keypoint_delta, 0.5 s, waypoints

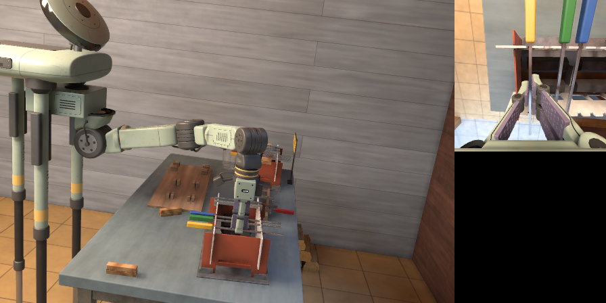R 91 520 1148, -1 100 0, 2 0 100, 4. Base. Camera 659, 3 26 96, 99 -11 0

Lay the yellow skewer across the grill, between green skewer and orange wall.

R500500500500500485500500515
